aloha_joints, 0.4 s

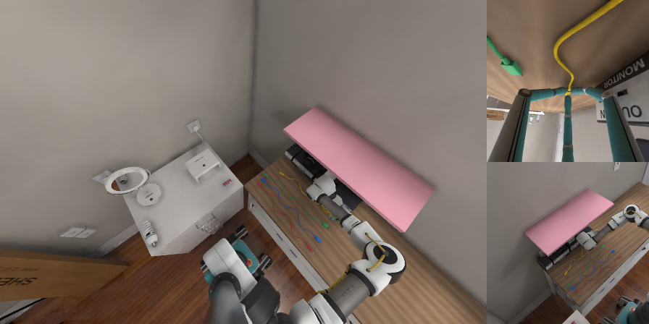R joints 100 15 -123 89 76 -103 94, 649 -221 779, 8 -74 -67, 93 -18 31, 10, tips 0 -9 197, 8 8 199, -11 7 200. Torso joints 254. Base. Camera 131 44 1758, 30 36 -88, 76 -65 -1
[1.750, 0.263, -2.139, 1.561, 1.323, -1.805, 1.642, 0.06, 0.000, -0.009, 0.197, 0.008, 0.008, 0.199, -0.011, 0.007, 0.200, 0.254, 0.000, 0.000, 0.000]

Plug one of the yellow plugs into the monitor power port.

[1.847, 0.329, -2.165, 1.878, 1.238, -1.802, 1.655, 0.00, 0.000, 0.000, 0.194, -0.001, -0.006, 0.193, -0.011, 0.007, 0.200, 0.254, 0.000, 0.000, 0.000]
